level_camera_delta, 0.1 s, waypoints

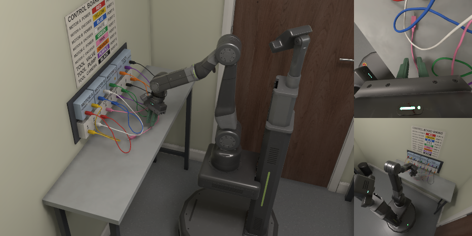R -114 1126 1452, -26 95 -17, -70 -6 71, 20. Base. Camera 1177, 1 60 80, 100 -1 0

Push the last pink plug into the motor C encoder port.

R496507499500500500500 B500500500
